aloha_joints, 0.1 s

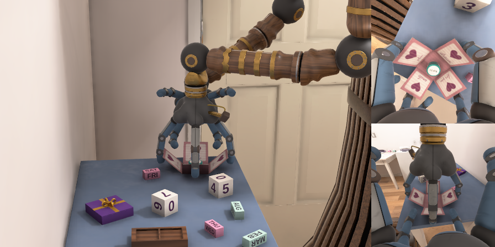R joints 85 24 -122 74 116 -58 20, 461 22 923, 4 98 -21, 70 -18 -69, 195, tips 0 -142 158, 140 0 161, 0 84 179, -84 0 179. L joints -15 -6 -5 97 0 -91 -72, 463 93 855, 0 0 -100, 5 100 0, 175, tips 0 98 181, 96 1 181, 0 -97 181, -96 1 181. Torso joints 645. Base. Camera 523 1665 1472, -2 -95 -31, -100 2 0
[-0.268, -0.104, -0.089, 1.692, -0.007, -1.589, -1.260, 0.90, 0.000, 0.098, 0.181, 0.096, 0.001, 0.181, 0.000, -0.097, 0.181, -0.096, 0.001, 0.181, 1.487, 0.425, -2.124, 1.295, 2.025, -1.004, 0.351, 1.00, 0.000, -0.142, 0.158, 0.140, 0.000, 0.161, 0.000, 0.084, 0.179, -0.084, 0.000, 0.179, 0.645, 0.000, 0.000, 0.000]

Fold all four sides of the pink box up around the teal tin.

[-0.268, -0.104, -0.088, 1.695, -0.007, -1.592, -1.261, 0.87, 0.000, 0.097, 0.181, 0.091, 0.000, 0.181, 0.000, -0.092, 0.181, -0.091, 0.000, 0.181, 1.487, 0.425, -2.124, 1.294, 2.025, -1.004, 0.351, 1.00, 0.000, -0.142, 0.158, 0.140, 0.000, 0.160, 0.000, 0.085, 0.179, -0.085, 0.000, 0.179, 0.645, 0.000, 0.000, 0.000]
